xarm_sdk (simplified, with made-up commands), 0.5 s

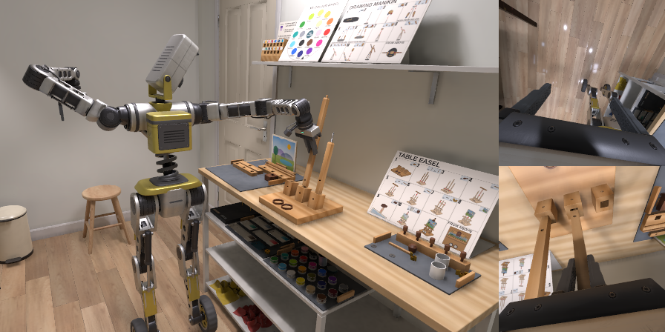R -429 -507 255, 1 -41 -91, 100 2 0, 21. L 382 315 329, 0 0 -100, 0 -100 0, 110. Base. Camera -1484 486 612, 81 -51 -29, -53 -85 3
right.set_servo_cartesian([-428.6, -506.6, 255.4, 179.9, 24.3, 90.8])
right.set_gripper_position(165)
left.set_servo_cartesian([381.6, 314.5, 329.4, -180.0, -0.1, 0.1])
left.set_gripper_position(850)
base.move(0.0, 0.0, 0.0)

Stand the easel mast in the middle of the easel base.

right.set_servo_cartesian([-428.0, -504.2, 243.2, 179.9, 24.4, 90.8])
right.set_gripper_position(0)
left.set_servo_cartesian([381.8, 314.6, 329.3, -180.0, -0.1, 0.1])
